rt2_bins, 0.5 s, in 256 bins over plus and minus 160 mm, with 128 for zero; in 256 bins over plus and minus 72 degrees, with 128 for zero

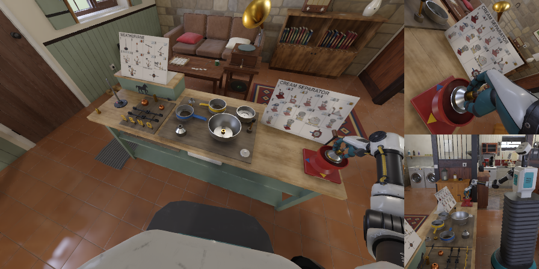R 522 -592 149, 6 -10 -99, 98 17 4, 25, tips 15 25 124, 23 65 125, 6 66 125, -10 43 56, -22 42 51. Base. Camera 72 6 733, 61 11 -79, 17 -99 -1

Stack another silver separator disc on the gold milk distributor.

0 128 128 134 128 128 128 144 127 111 130 129 140 130 128 142 130 128 128 130 127 127 129 128 128 128
